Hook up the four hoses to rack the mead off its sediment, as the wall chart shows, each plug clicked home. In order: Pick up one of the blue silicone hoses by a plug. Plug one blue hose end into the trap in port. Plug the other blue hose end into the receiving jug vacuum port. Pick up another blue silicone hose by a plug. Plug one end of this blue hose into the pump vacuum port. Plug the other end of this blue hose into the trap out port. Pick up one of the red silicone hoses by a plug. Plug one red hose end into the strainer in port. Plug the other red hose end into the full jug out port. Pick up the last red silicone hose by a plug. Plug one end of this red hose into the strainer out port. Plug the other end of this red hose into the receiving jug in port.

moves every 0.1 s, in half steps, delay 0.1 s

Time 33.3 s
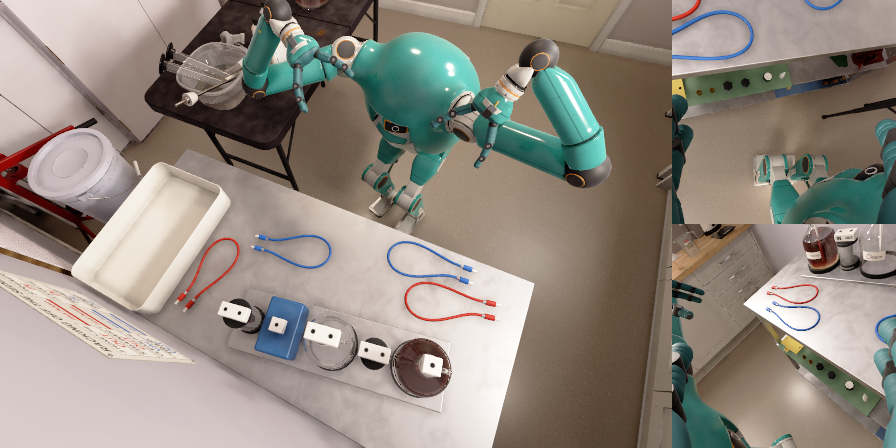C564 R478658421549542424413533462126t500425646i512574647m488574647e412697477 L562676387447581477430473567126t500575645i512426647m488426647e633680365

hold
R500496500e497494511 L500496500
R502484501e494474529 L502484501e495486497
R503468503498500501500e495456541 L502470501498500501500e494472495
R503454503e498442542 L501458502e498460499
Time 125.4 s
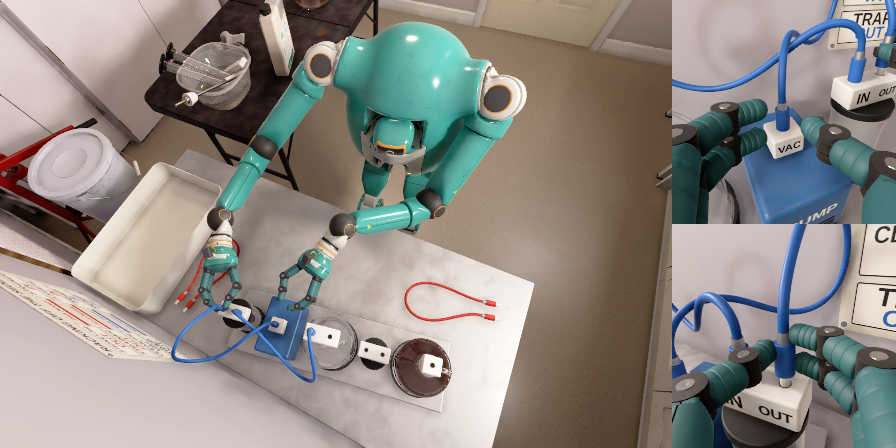C564 R408701292513505401401497486008t500487645i512511646m488513647e419712421 L447706296437518425424507565023t500521646i512481646m488481647e548722368

hold
hold
L498500501
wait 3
R500510500t500531481i500475487m500474487
R500516500t500541468i500466479m500465479
R500522500t500542467i500465478m500464478
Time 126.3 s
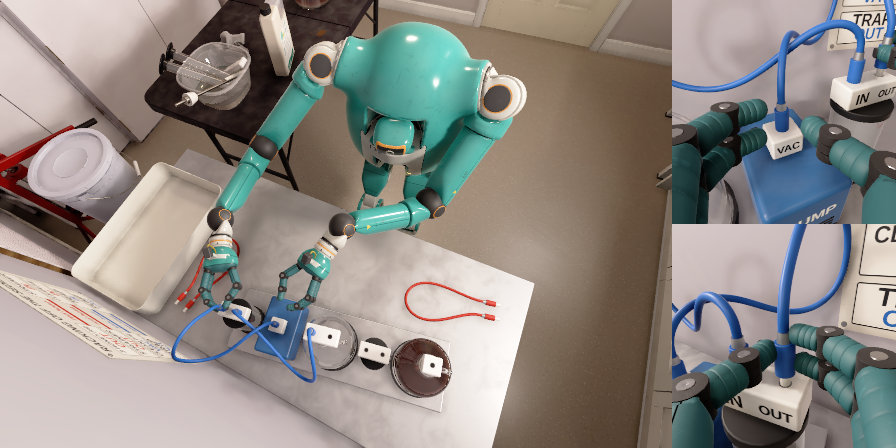C564 R408701292513505401401497486008t500487645i512511646m488513647e419712421 L447705296437518425424507565023t500521646i512481646m488481647e548722368

R500526500
R498528499
R498530499
R498536501
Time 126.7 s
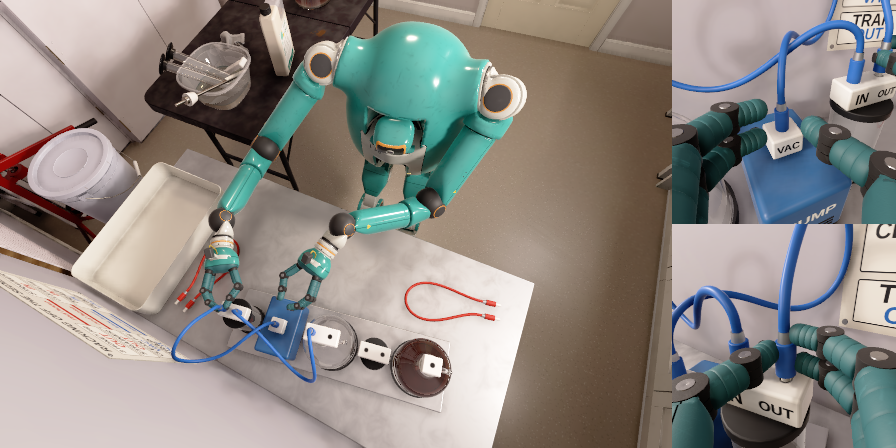C564 R408703292513503401401497486007t500489644i512511646m488513646e421714421 L447705297437518425424507565023t500521646i512481646m488481647e548722368

R498540499
R498544499 L497502497
R498546499
R498548499
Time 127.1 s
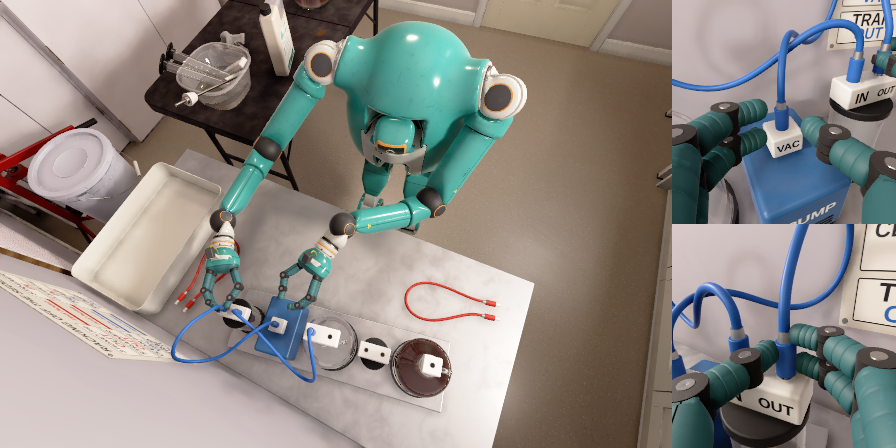C564 R408704293513503401401497487007t500489644i512511646m488513647e422714421 L447706297437518425424507565023t500521646i512481646m488481647e548722368

R498546499
hold
hold
R497546497
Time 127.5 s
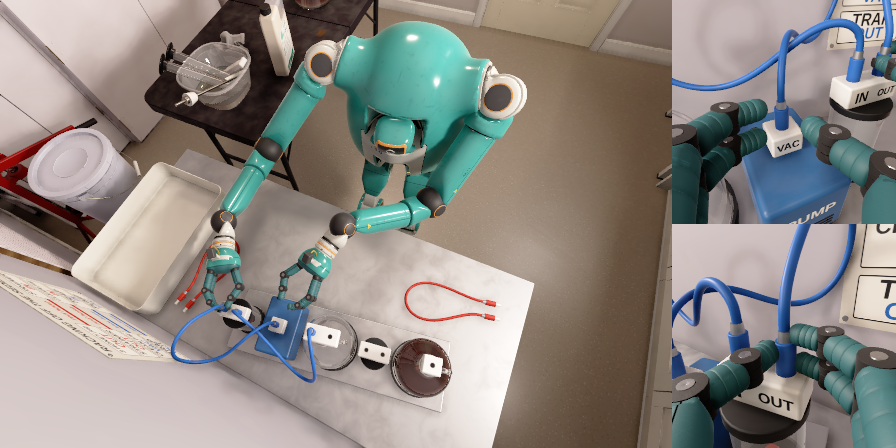C564 R408704293513502401401497487007t500489644i512511646m488513647e422715421 L447706297437518425424507565023t500521646i512481646m488481647e548722368

hold
hold
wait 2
R495536497
R495528497
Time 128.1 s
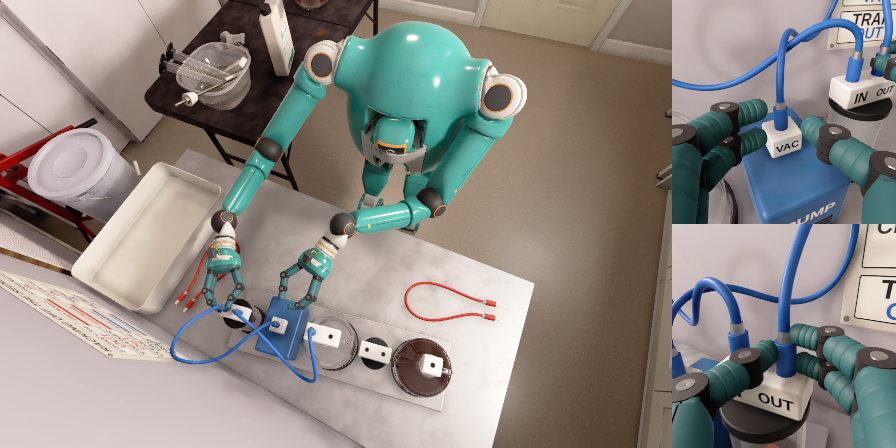C564 R408704293513502401401497486007t500489644i512511646m488513647e422715420 L447706297437518425424507565023t500521646i512481646m488481647e548722368

R495524497
R495522497
hold
R495522497
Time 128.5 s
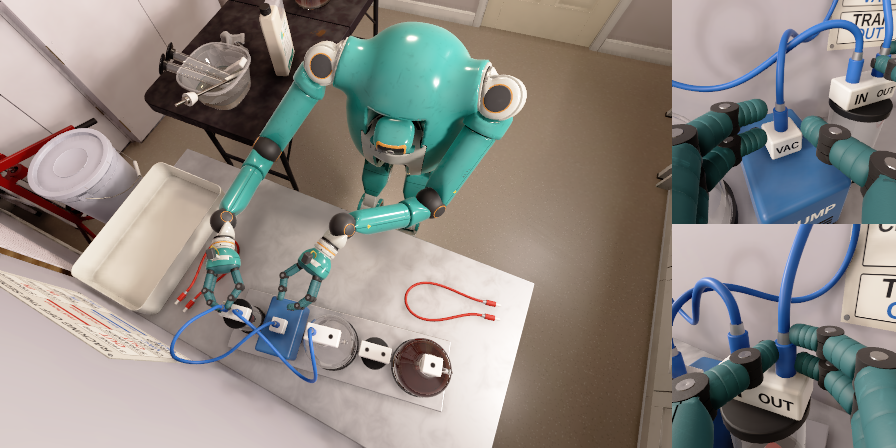C564 R408704293514503401401497486007t500488644i512511646m488513647e421715421 L447705296437518425424507565023t500521646i512481646m488481647e548722368

hold
hold
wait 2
R495514497
R495508497
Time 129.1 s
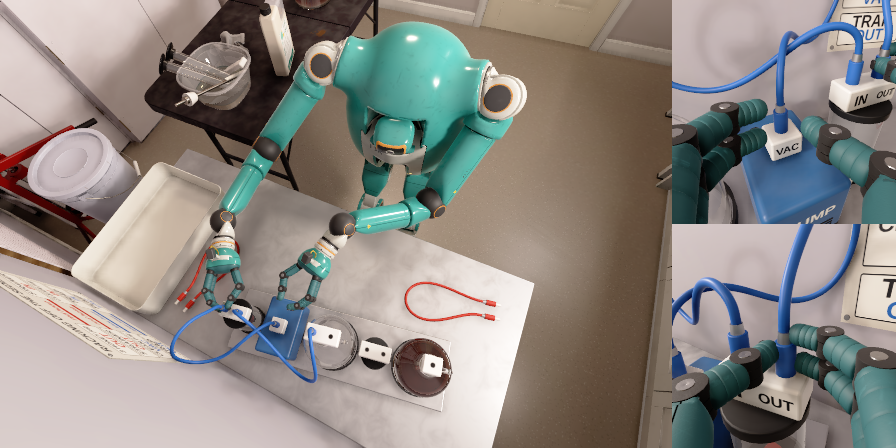C564 R408704293514504401401497486007t500489644i512511646m488513647e421715421 L447705296437518425424507565023t500521646i512481646m488481647e548722368

R495504497
R495502497
R495502497502500499500
hold
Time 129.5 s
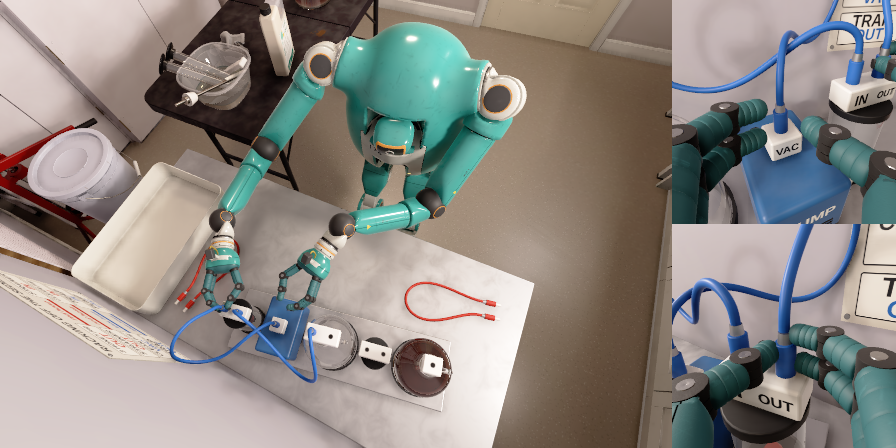C564 R408704292514505401401498486007t500489644i512511646m488513647e420714421 L447705296437518425424507565023t500521646i512481646m488481647e548722368

hold
hold
R500500500500500500500
hold
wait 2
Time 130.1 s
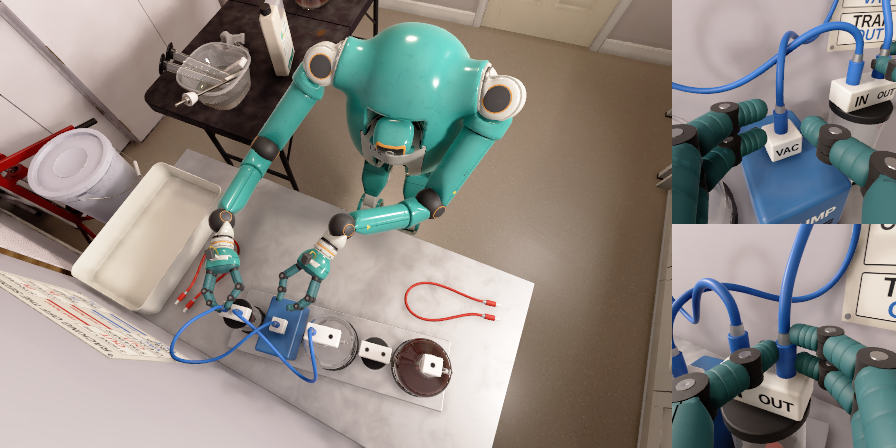C564 R408704293514505401401498486007t500489644i512511646m488513647e420714421 L447705296437518425424507565023t500521646i512481646m488481647e548722368

R500500500
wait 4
Rt500536474i500469482m500468481
R498504499t500519489i500485492m500483491
R495504497t500498500i500502499m500500499
Rt500491501i500508500m500506500
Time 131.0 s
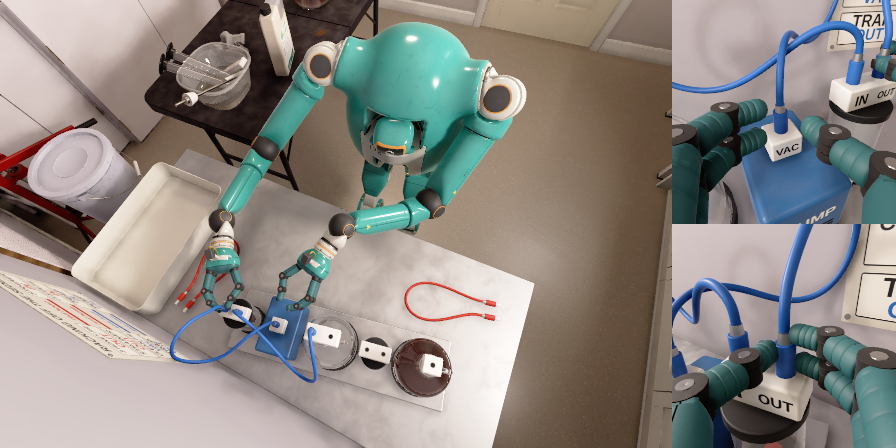C564 R408704292514505401401498485008t500488644i512511646m488513646e420714421 L447705296437518425424507565023t500521646i512481646m488481647e548722368

Rt500491502i500509501m500507501
Rt500492501i500509501m500507500
Rt500496501i500504501m500503500
Rt500499500i500501500
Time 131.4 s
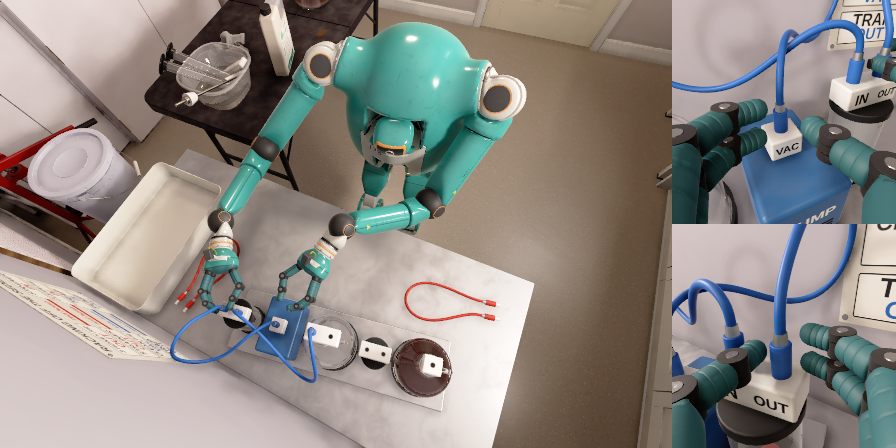C564 R408704292514505401401498486025t500478646i512520646m488520647e420714421 L447706296437518425424507565023t500521646i512481646m488481647e548722368

Rt500502500i500499500m500499500
Rt500502500
hold
R500500500
R500496506504502501500
R498490517509502502500
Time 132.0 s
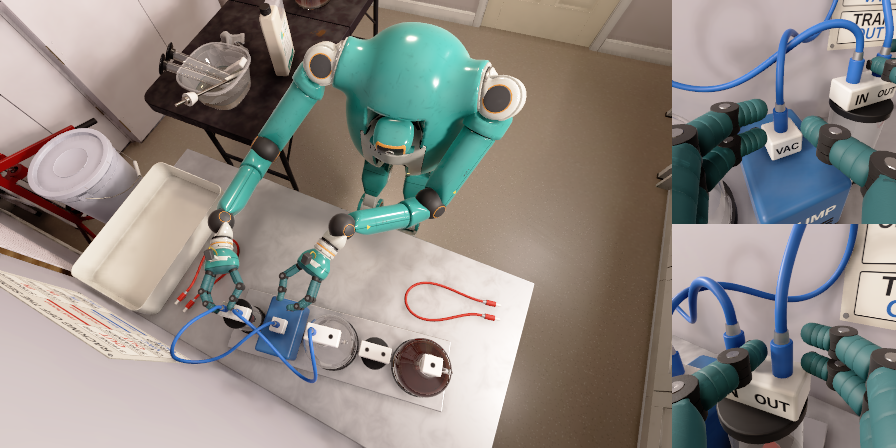C564 R408704293514506401401498486023t500479646i512520647m488519646e419713421 L447706296437518425424507565023t500521646i512481646m488481647e548722368

R495486528515500502500
R494482533519498501500
R496480532523498502500
R497480534526500503500t500499500i500501500m500501500
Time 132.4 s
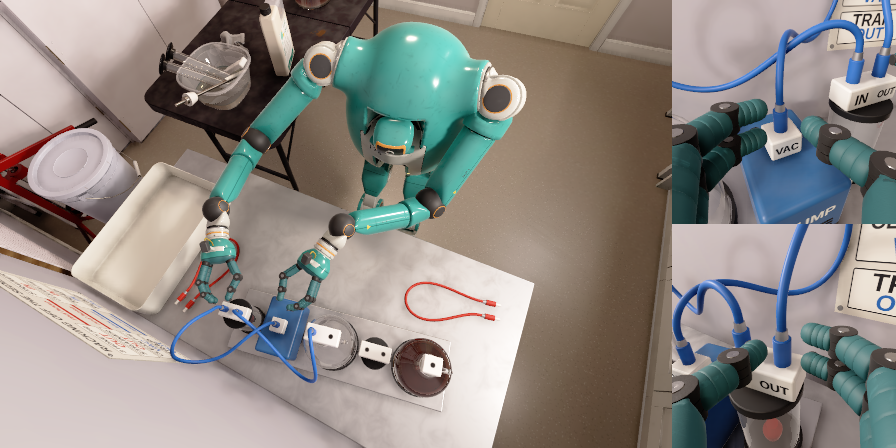C564 R407701298514518403401498486023t500480646i512520647m488519646e414709426 L447706296437518425424507565023t500521646i512481646m488481647e548722368

R495478535524500504500t500496500i500503500m500504500
R495480535519500503500
R498486523513500501500m500503500
Rt500499500m500501500
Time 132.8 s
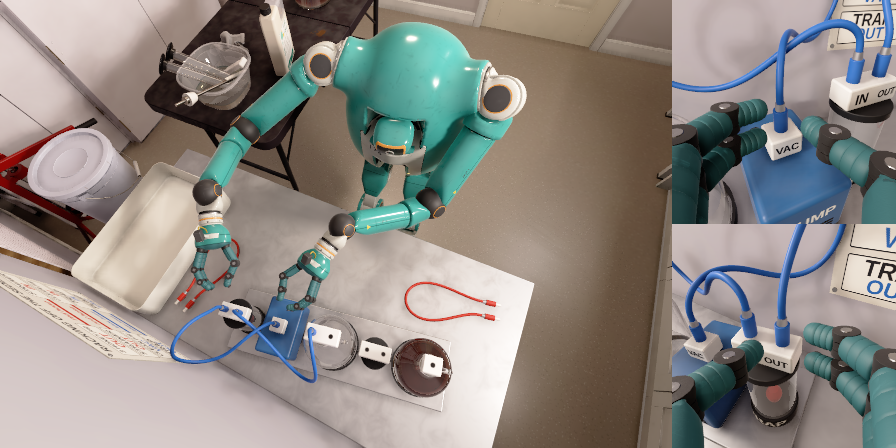C564 R406697306513534407401498486029t500476646i512522647m488523646e406700431 L447706296437518425424507565023t500521646i512481646m488481647e548722368

R500500500
hold
Ri500501500m500501500 Lt500501500i500499500m500499500
R509494512504500501500t500495500i500505500m500505500 L512492507501502496500t500508500i500491500m500491500
R522486529511500501500 L529484517503504489500
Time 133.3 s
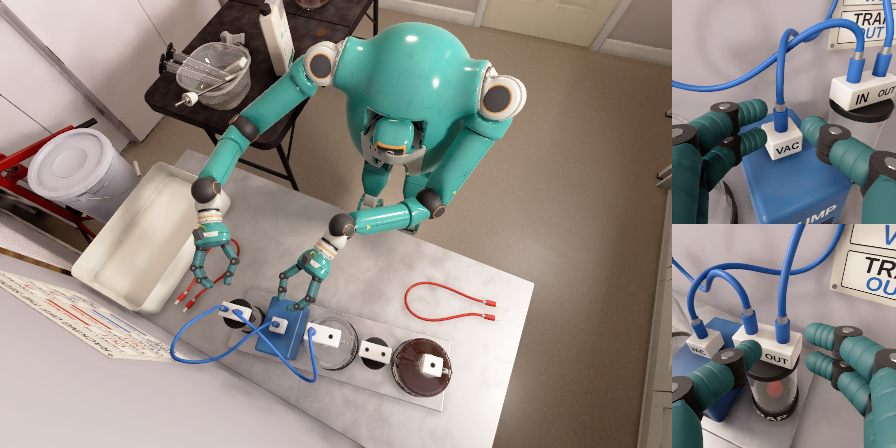C564 R406697306513535407401498485030t500476646i512523647m488523646e406700431 L447706296437518425424507565023t500521646i512480646m488481647e548722368

R535478545517500502500 L545478523506506482500t500507500i500493500m500493500
R541476553523500502500i500502500 L554474523508508475500
R544476555530502502500 L565480520508510469500e539492461
R546476556534502503500 L576492513508512467500e548490456
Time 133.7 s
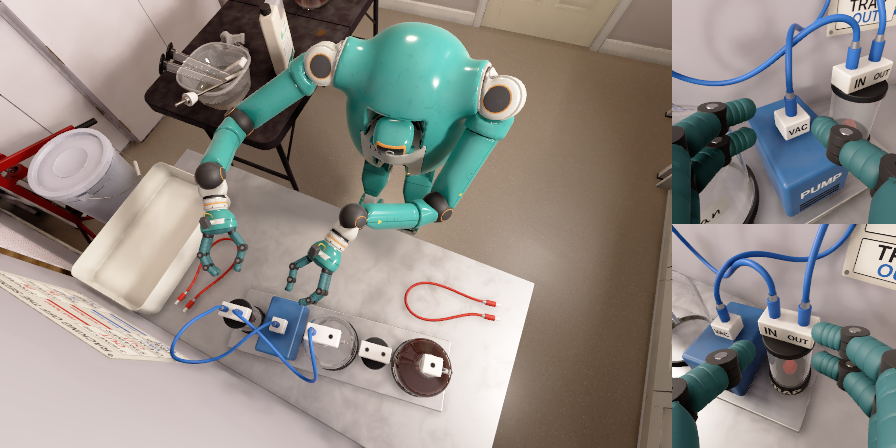C564 R412693316512546412401498486039t500471646i512527647m488528647e403695436 L456701301437529428428514568039t500529646i512472646m488472647e554723364

R548474555536502503500 L583504509507514465500
R548472555536500503500 L586510506505516465500
R544476555533500501500 L590518505506516467500
R541476553530502502500 L592520504508514467500e562490469
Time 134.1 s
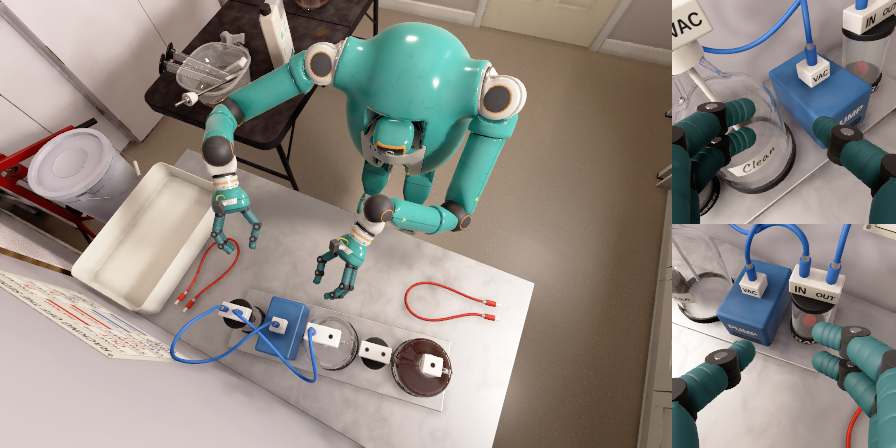C564 R424687330509570429401499487040t500471646i512528647m488528647e398681434 L476702303440550437444529577040t500529646i512472646m488472647e569721355

R538480548523502502500 L594522502507516465500
R531484539517500502500 L595522499508516467500
R521490525511500501500 L596526495510516466500
L598526488510516468500
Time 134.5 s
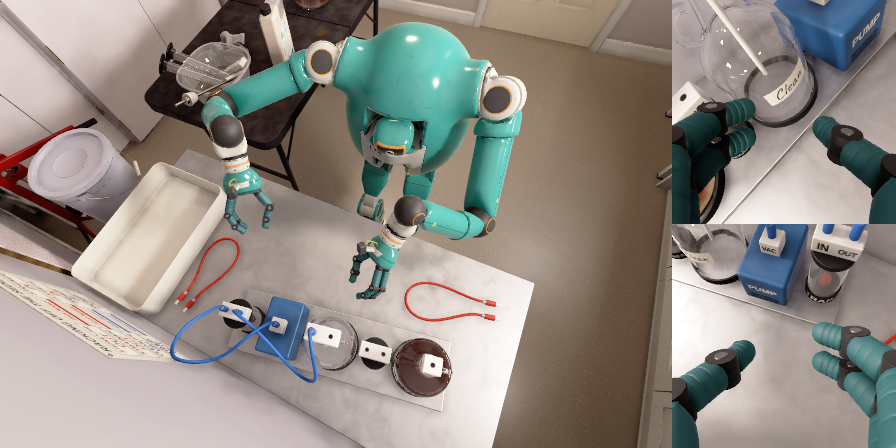C564 R430684340507580440401500489040t500471646i512528647m488528647e398676432 L495707304447565446459536584040t500529646i512472646m488472647e580719350

L599526484511516470500
L600524479509518471500
L599522476511516470500e574466482
L599520474511516472500e589446476
